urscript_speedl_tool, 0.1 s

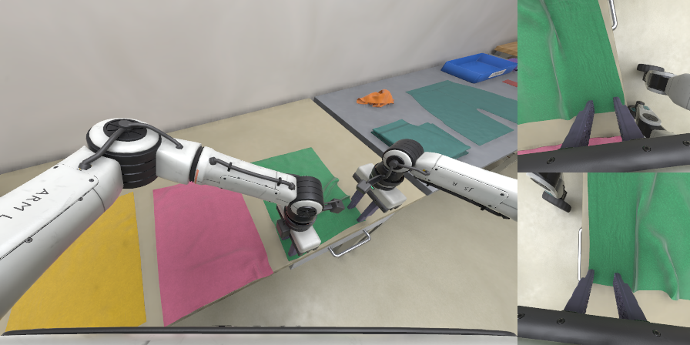R 322 560 301, 0 100 0, -34 0 94, 38. L 89 559 196, 0 100 0, 34 0 -94, 38. Base. Head 0 50. Camera 1373, 0 77 64, 100 0 0

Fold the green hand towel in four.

speedl(in_tool([0.001, 0.013, 0.000, 0.00, 0.00, 0.00]), a=5) # right
rq_move(200) # right
speedl(in_tool([-0.002, -0.012, 0.000, 0.00, 0.00, 0.00]), a=5) # left
rq_move(200) # left
set_base([0.000, 0.000, 0.00])
set_head([0.00, 0.00])
